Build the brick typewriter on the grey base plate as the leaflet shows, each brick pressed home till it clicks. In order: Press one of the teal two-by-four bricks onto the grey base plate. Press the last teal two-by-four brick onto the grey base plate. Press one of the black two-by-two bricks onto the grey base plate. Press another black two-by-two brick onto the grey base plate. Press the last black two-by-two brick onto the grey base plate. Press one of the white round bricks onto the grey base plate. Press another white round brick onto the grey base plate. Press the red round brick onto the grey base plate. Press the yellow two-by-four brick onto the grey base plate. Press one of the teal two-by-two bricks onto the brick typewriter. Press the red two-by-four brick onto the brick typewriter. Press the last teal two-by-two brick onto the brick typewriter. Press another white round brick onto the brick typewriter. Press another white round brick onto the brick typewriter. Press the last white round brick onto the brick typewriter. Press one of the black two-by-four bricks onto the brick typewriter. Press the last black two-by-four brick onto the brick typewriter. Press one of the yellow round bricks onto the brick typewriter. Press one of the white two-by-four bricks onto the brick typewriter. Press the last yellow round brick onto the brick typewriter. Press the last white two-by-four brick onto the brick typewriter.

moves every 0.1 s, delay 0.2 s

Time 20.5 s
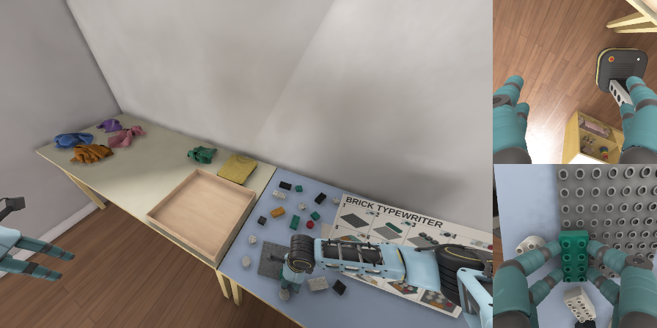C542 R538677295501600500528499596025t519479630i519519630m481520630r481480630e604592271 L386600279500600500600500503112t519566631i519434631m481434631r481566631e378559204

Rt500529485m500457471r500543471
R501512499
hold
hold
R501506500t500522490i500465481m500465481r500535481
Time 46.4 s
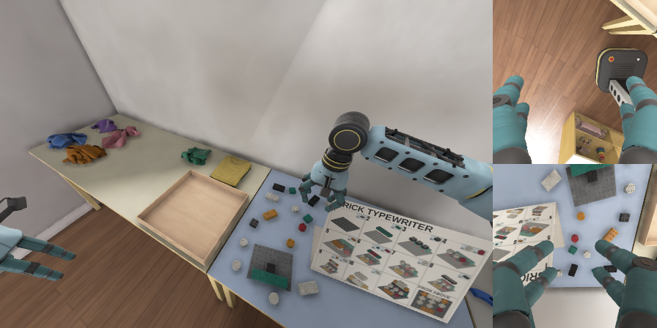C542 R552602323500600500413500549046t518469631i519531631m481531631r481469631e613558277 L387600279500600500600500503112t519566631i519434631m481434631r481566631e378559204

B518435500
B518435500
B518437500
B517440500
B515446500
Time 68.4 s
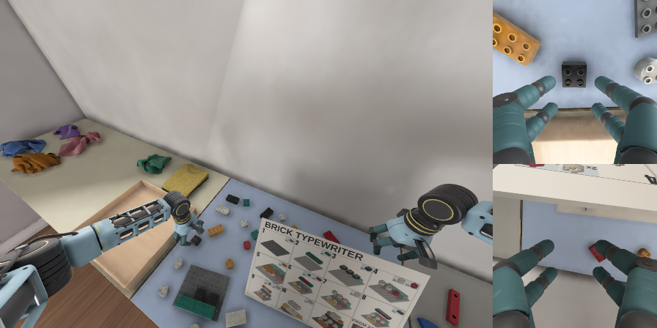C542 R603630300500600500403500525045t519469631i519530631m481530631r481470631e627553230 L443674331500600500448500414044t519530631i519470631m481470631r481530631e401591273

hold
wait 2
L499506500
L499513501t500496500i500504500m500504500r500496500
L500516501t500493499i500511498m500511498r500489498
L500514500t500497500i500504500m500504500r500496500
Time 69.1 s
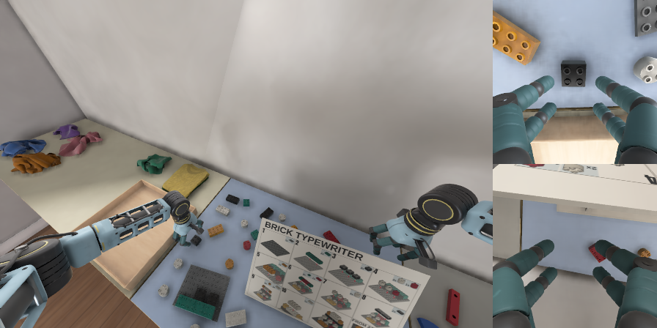C542 R603630300500600500403500525045t519469631i519530631m481530631r481470631e627553230 L442675331500600500448500414045t519531631i519469631m481469631r481531631e402591273

Lt500491498i500514497m500514497r500486497
Lt500501501i500498501m500498501r500502501
hold
L499500499t500502501i500498501m500501501r500498501
Lt500487496i500518494m500518494r500482494
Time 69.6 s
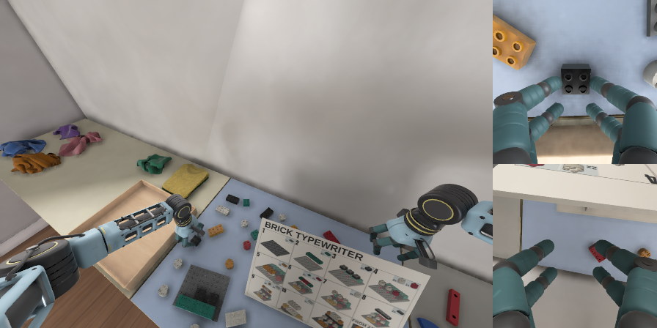C542 R603630300500600500403500525045t519469631i519530631m481530631r481470631e627553230 L442679331500600500448500414031t519524631i519477630m481479630r481522630e403593273

Lt500474489i500537482m500537482r500463482
Lt500498500i500500501m500501500r500499500
L500500499t500490497i500516494m500506498r500494498
Lt500480493i500531485m500515492r500484492
Lt500472486i500542474m500529480r500471480
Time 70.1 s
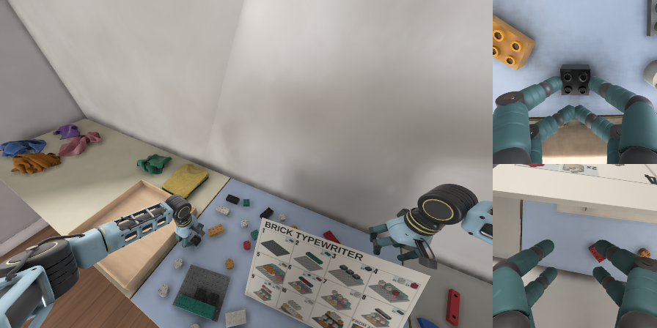C542 R603630300500600500403500525045t519469631i519530631m481530631r481470631e627553230 L442679331500600500448500414027t519522630i519478631m481490627r481509627e403593273

Lt500471485i500543471m500528479r500472479
Lt500469484i500545469m500529478r500471478
Li500546469m500529478
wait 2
L499493500
L499486499
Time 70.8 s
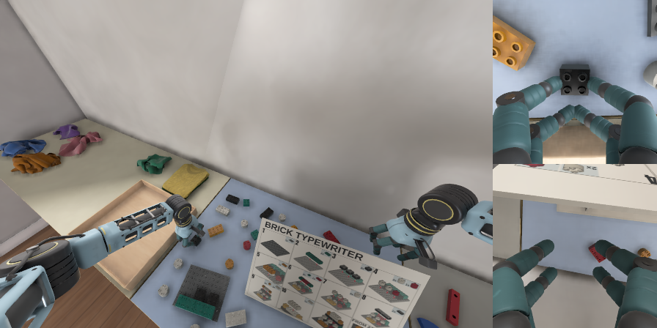C542 R603630300500600500403500525045t519469631i519530631m481530631r481470631e627553230 L443679331500600500448500414024t519520629i519479630m481495626r481504626e403593273

L499478499500504499500
L500475497499510499500
L500474493499516499500e488486500
L501475488499520500500
L502481480500522500500
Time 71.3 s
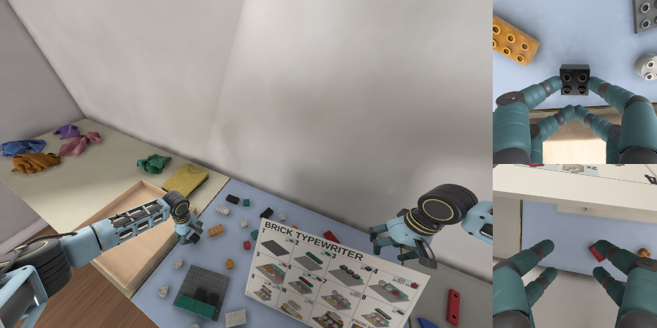C542 R603630300500600500403500525045t519469631i519530631m481530631r481470631e627553230 L443672331501600500441500419024t519520629i519479630m481495626r481504626e400590272

L504489473499523499500
L505495468499524499500
L505497466499524499500
L505498465499524499500
L506498465499524499500
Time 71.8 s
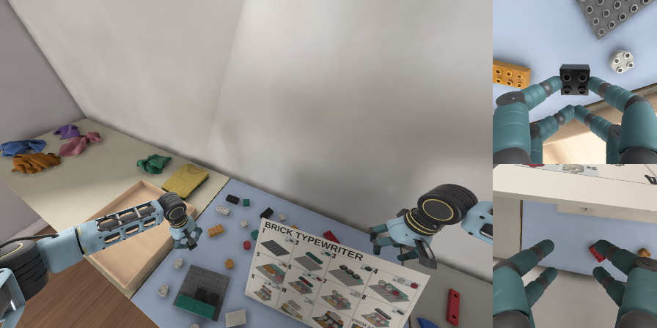C542 R603630300500600500403500525045t519469631i519530631m481530631r481470631e627553230 L445667319501600499416501445024t519520629i519479630m481495626r481504626e394586269

L506498465499524499500
L506498466500524499500
L505498466500524499500
L505498466500524499500
L505498466499524499500
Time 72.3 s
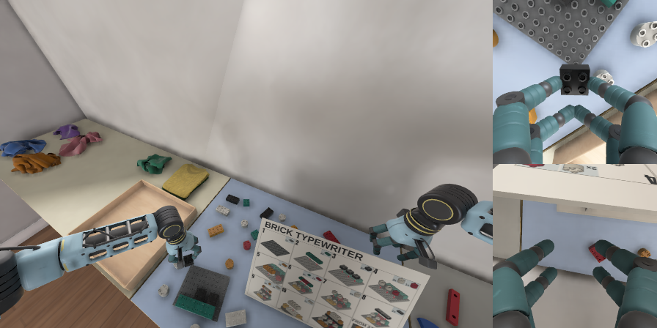C542 R603630300500600500403500525045t519469631i519530631m481530631r481470631e627553230 L447666306502600499403501476024t519520629i519479630m481495626r481504626e389585264

L506499465499524499500
L505500467499523499500
L505503469500523499500t500470486i500546468
L503509476500521499500
L502514483500518499500
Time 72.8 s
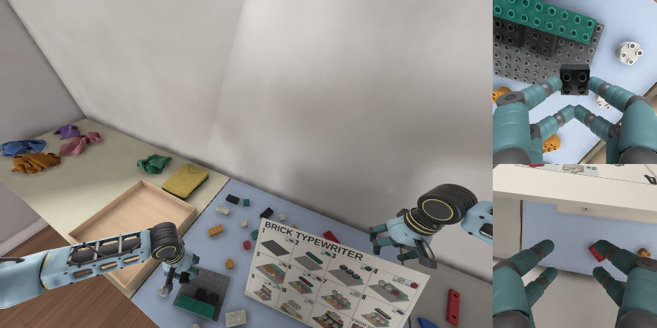C542 R603630300500600500403500525045t519469631i519530631m481530631r481470631e627553230 L449666294502600498400502506024t519520630i519479630m481495626r481504626e386583260

L501515491499513499500
L500512496499510499500e503501504
L500507498
hold
hold
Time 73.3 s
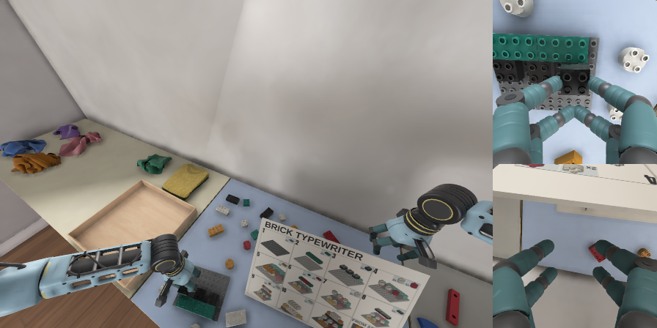C542 R603630300500600500403500525045t519469631i519530631m481530631r481470631e627554230 L450671289503600497403504526024t519520630i519480630m481495626r481504626e386584259

hold
L501501501502500501500
L502503502503500501500
L502506502
L501508501502500500500
L500510499
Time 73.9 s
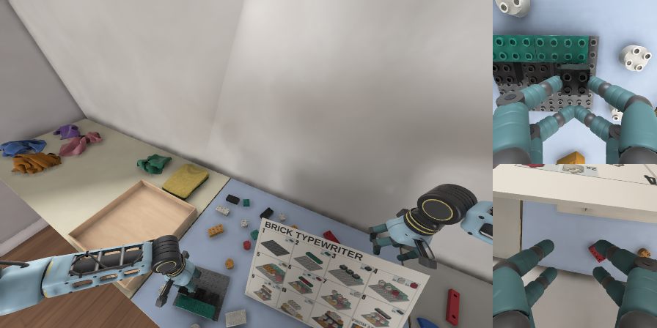C542 R603630300500600500403500525045t519469631i519530631m481530631r481470631e627554230 L450672290502600499404502526024t519520630i519480630m481495626r481504626e387585260

L500512498
L499511498
L499509498
L499506498
L499505499
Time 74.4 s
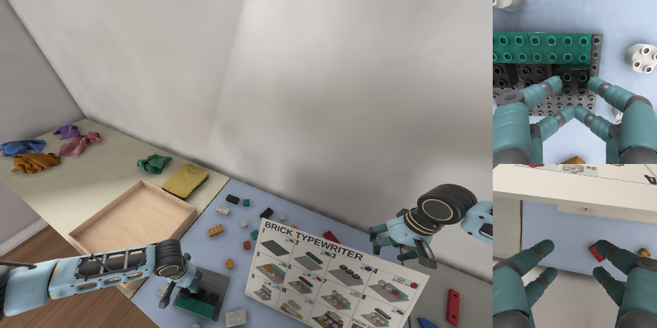C542 R603630300500600500403500525045t519469631i519530631m481530631r481470631e627553230 L450676290502600499404502526024t519520630i519480630m481495626r481504626e388587260

hold
hold
hold
L499504499
L499507499
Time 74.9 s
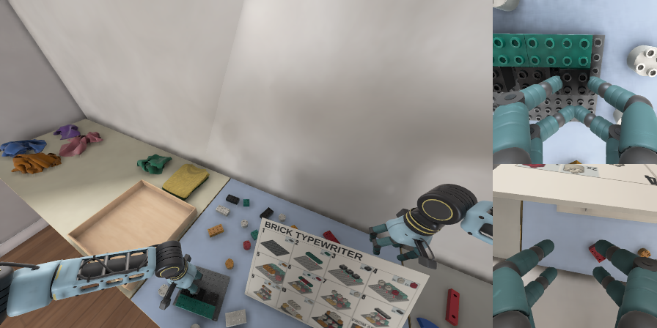C542 R603630300500600500403500525045t519469631i519530631m481530631r481470631e627554231 L450677290502600499404502526024t519520630i519480630m481495626r481504626e388587260

L500509499
L500510499
hold
Lt500469484i500545470
hold
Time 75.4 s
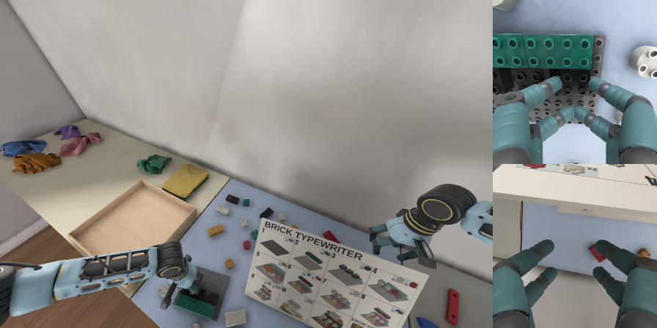C542 R603630300500600500403500525045t519469631i519530631m481530631r481470631e627554231 L450679290502600499404502526024t519520630i519480630m481495626r481504626e389588261

hold
L499504499
L499500499t500476489i500536480m500523484r500477484
L498499499t500491498i500514496m500508496r500492496
L497499500501500499500t500501500i500499500m500499500r500501500
L497497500500500496500t500503500i500497500m500497500r500503500
L497493500499501493500t500501500i500501500m500500499r500500499
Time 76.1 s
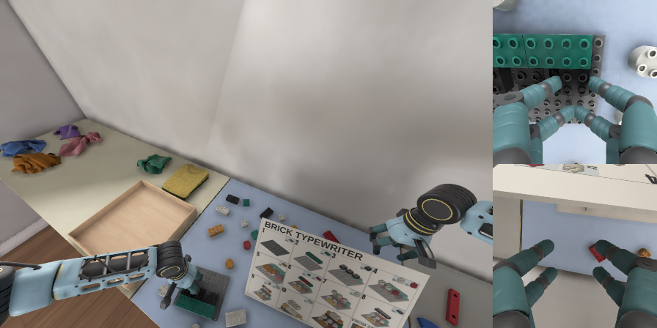C542 R603630300500600500403500525045t519469631i519530631m481530631r481470631e627554231 L450678290502600499404503526026t519521630i519478631m481494626r481505626e388587260

L497485499t500502500i500500499m500499500r500501500
L498478499500503496500t500507500i500495499m500488502r500512502
L496474499501506500500t500509501i500492500m500484504r500517504
L492474499501509501500t500505501i500495501m500483504r500518504
L481481498501512502500t500501501m500487503r500513503
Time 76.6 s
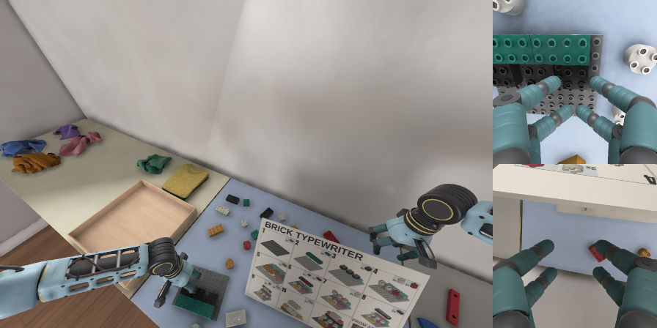C542 R603630300500600500403500525045t519469631i519530631m481530631r481470631e627554230 L449671290508600498405508530041t519529630i519472630m481482628r481517628e385583258

L469489496501514503500r500508502
L460496495502515504500m500495501r500505501
L458500495502516504500
L465507496502515504500
L475514497501513503500
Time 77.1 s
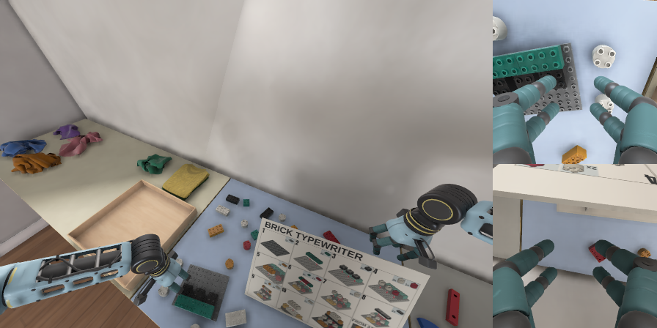C542 R603630300500600500403500525045t519469631i519530631m481530631r481470631e627553230 L438667289504600499412504547041t519529631i519471631m481472631r481528631e379576252

L486519498501511503500
L493519499501509502500
L498514499
hold
hold
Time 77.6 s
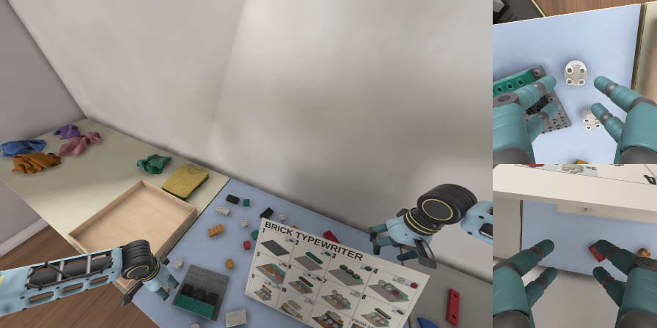C542 R603630300500600500403500525045t519469631i519530631m481530631r481470631e627554230 L431674288500600501420500560041t519529631i519471631m481472631r481528631e379577250

hold
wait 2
L500500501
L501502502499500500500
L501507502
L501512500i500501500m500501500r500499500
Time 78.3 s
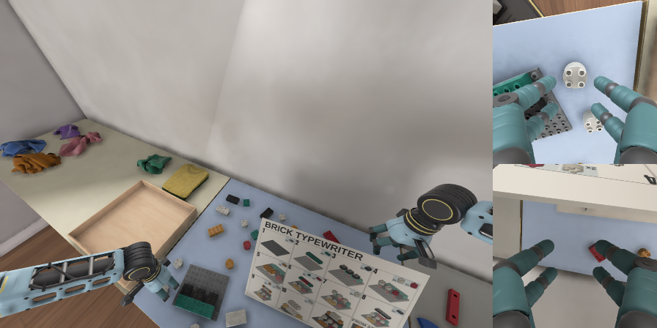C542 R603630300500600500403500525045t519469631i519530631m481530631r481470631e627554230 L431675289500600500420500560041t519529631i519471631m481472631r481528631e379577251

L500514499t500496499i500507499m500507499r500493499
L500512499t500499500i500501500m500501500r500499500
L499508499t500494499i500509498m500508498r500492498
Lt500500501i500498500m500498500r500502500
hold
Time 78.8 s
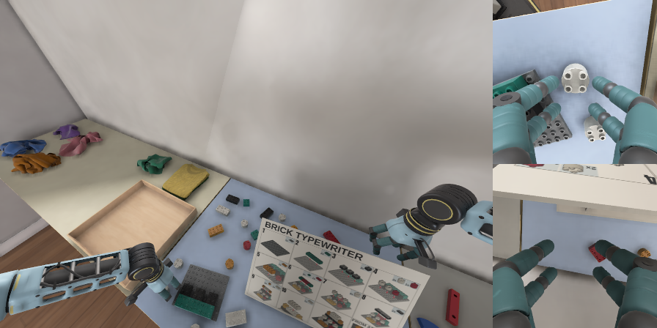C542 R603630300500600500403500525045t519469631i519530631m481530631r481470631e627554230 L432679289500600500420500560036t519527631i519475631m481475630r481525630e381580252

Lt500496501i500503501m500503501r500497501
Lt500495500i500504501m500503501r500497501
L500500500t500494500
Lt500499500i500501500
Lt500488495i500518493m500516494r500484494
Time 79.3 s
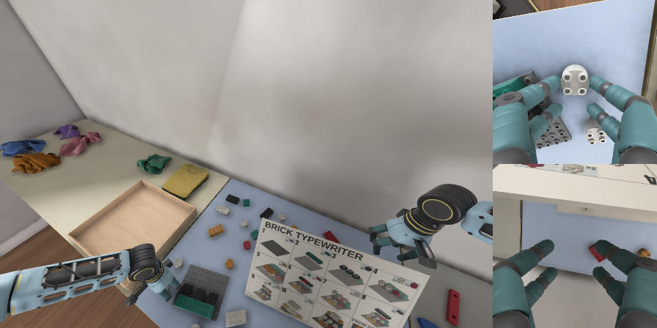C542 R603630300500600500403500525045t519469631i519530631m481530631r481470631e627554230 L431680289500600500420500560029t519522632i519477632m481478631r481522631e381580253

Lt500478490i500533484m500531485r500469485
Lt500471485i500542474m500539476r500461476
Lt500470484i500545470m500531478r500469478
Lt500469484i500547468m500527481r500473481
hold
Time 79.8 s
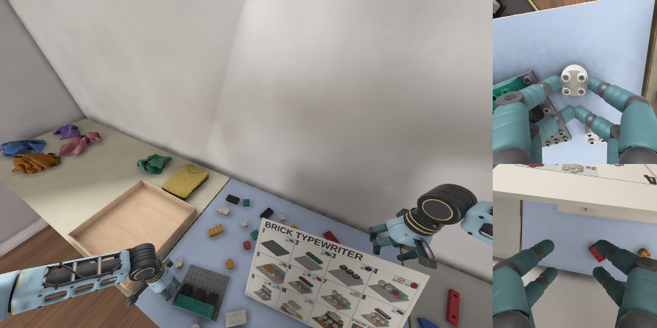C542 R603630300500600500403500525045t519469631i519530631m481530631r481470631e627554230 L432680289500600500420500560024t519519630i519478631m481495625r481505625e381580253

hold
L500493499
L500484499
L502472499500497500500
L505466499500495500500
L515470500500493500500
L525478501499492499500e504500512
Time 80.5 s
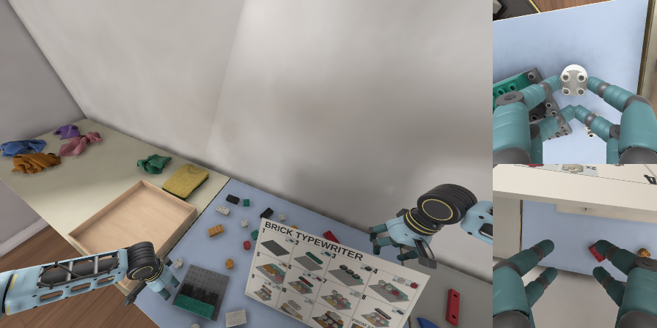C542 R603630300500600500403500525045t519469631i519530631m481530631r481470631e628554230 L432674289500600500419500559024t519519630i519478631m481495625r481505625e379577251

L541487502499490499500
L553493502499489499500
L563496503499487499500
L568497503499486498500
L567497503499486498500
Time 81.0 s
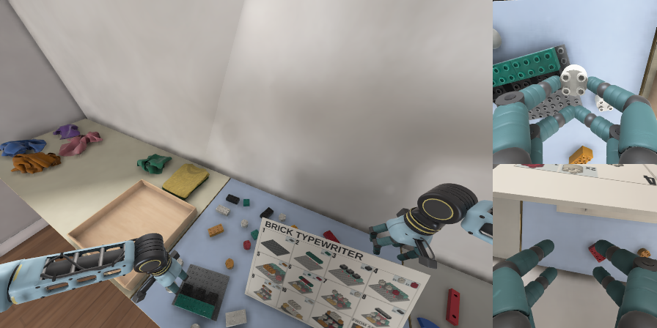C542 R603629300500600500403500525045t519469631i519530631m481530631r481470631e628553230 L449666290501600499412502547024t519519630i519478631m481495625r481505625e385581259

L562498502499488498500
L550502502500490498500
L538508501500491499500
L523514500500493499500
L512517500500495499500t500470485i500547467m500527480r500473480
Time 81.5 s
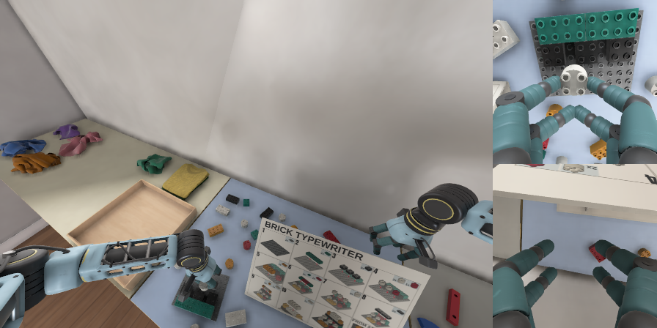C542 R603629300500600500403500525045t519469631i519530631m481530631r481470631e627553230 L471666291503600498405504532024t519519630i519478631m481495625r481505625e399592270

L504513500500497499500
hold
hold
hold
hold
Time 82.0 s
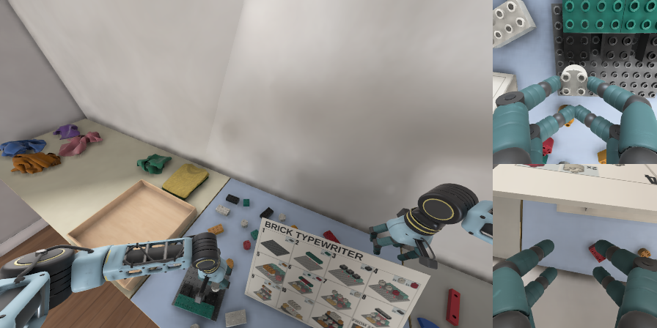C542 R603629300500600500403500525045t519469631i519530631m481530631r481470631e627553230 L475671292504600498404504526024t519519630i519478631m481495625r481505625e403595271

L498501499
L497502499501500499500
L497505499
L498507499
L498510499
L499512499
L499511498
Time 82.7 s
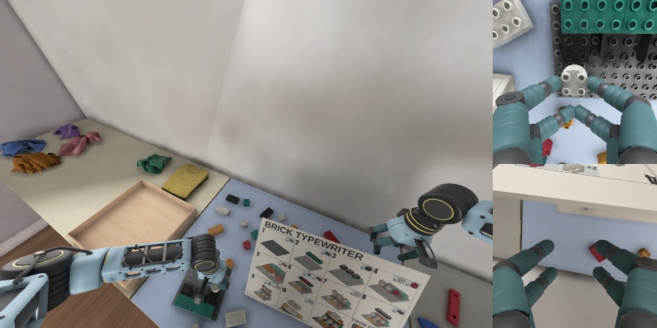C542 R603629300500600500403500525045t519469631i519530631m481530631r481470631e627553230 L475673292505600498404505526024t519519630i519478631m481495625r481505625e403596270

L499509498
L499506498
L499504499
L499503499
hold
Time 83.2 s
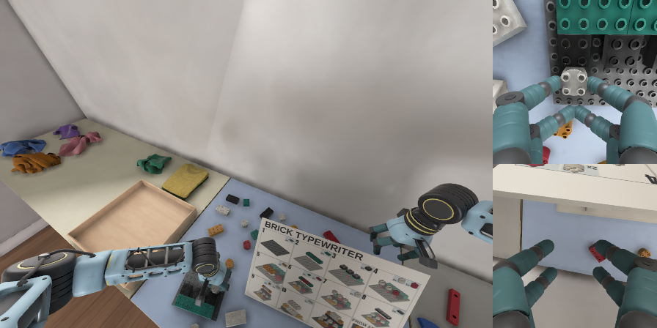C542 R603629300500600500403500525045t519469631i519530631m481530631r481470631e627553230 L475677291505600498404505526024t519519630i519478631m481495625r481505625e403597270

Lt500470486i500547466
hold
hold
L499504499
L499507499
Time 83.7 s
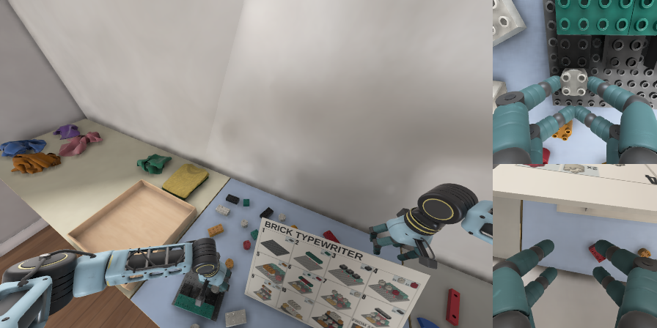C542 R603630300500600500403500525045t519469631i519530631m481530631r481470631e627553230 L475677291505600498404505526024t519519630i519479631m481495625r481505625e403597270

L499509499
L499510499
hold
Lt500468483i500546469
hold
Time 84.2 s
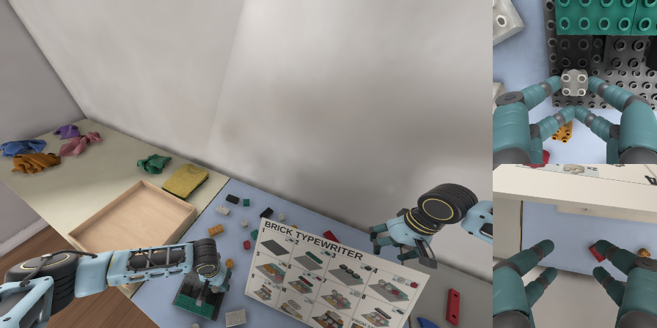C542 R603630300500600500403500525045t519469631i519530631m481530631r481470631e627554231 L475679292504600498404505527024t519519630i519479630m481495625r481505625e404597270

hold
L499504499t500483493i500527488m500515491r500485491
L499500499t500501500i500501500m500499500r500499500
L499498499t500503500i500498500m500498500r500502500
L499496499t500501500i500499500m500499500r500501500e498495502
L499489499t500502501i500498500m500498500r500503500
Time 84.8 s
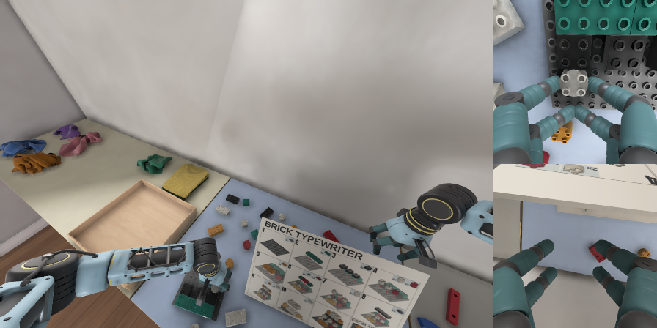C542 R603630300500600500403500525045t519469631i519530631m481530631r481470631e627554231 L475678292504600498404505527027t519520630i519477631m481493626r481506626e404597270

L498480500t500505501i500495500m500492501r500508501
L495472501500501500500t500511501i500490500m500482504r500518504
L491469503t500508500i500493500m500481504r500519504
L482476508500502501500t500505500i500497500m500484503r500516503
L472486514501502501500m500490502r500510502
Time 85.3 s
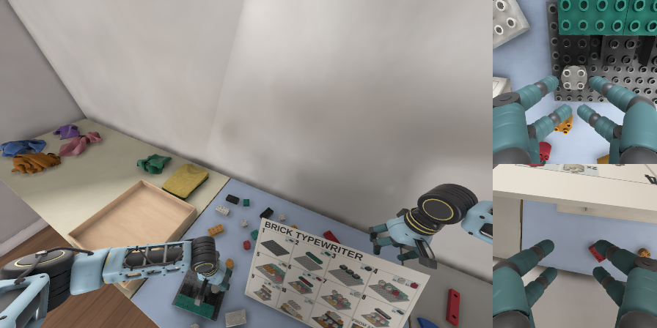C542 R603630300500600500403500525045t519469631i519530631m481530631r481470631e627553230 L474672292505600499404505527042t519529631i519471631m481483628r481517628e401594271

L459494520501503502500r500506501
L450498525501504502500m500497501
L443499529501504502500
L441500530501504501500
L444500528501504501500m500499500r500501500
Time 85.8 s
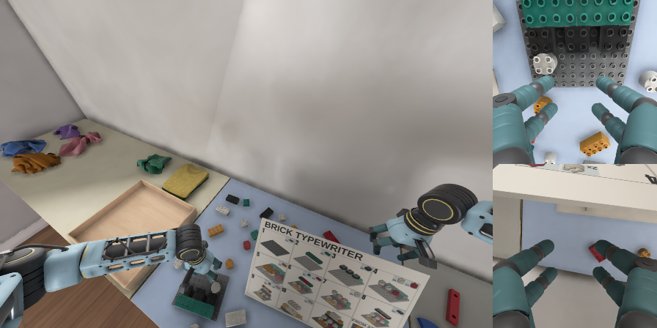C542 R603630300500600500403500525045t519469631i519530631m481530631r481470631e627553230 L458667300503600499405503531046t519531631i519469631m481470631r481530631e392587267

L450501525501503501500
L461506519501503502500
L472514513
L483518507500502501500
L491518503500501501500
